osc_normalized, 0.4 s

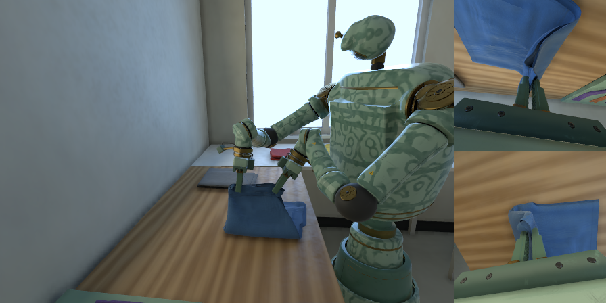R 506 -98 928, 15 5 -99, -33 -94 -9, 8. L 383 -49 929, 54 -10 -84, 33 94 10, 7. Base. Camera 685 741 1298, -16 -95 -26, -98 18 -5

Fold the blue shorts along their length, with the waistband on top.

[-0.002, -0.001, 0.001, 0.000, 0.000, 0.000, 0.86, 0.000, 0.000, 0.000, 0.000, 0.000, 0.000, 0.86, -0.152, -0.381, 0.000]
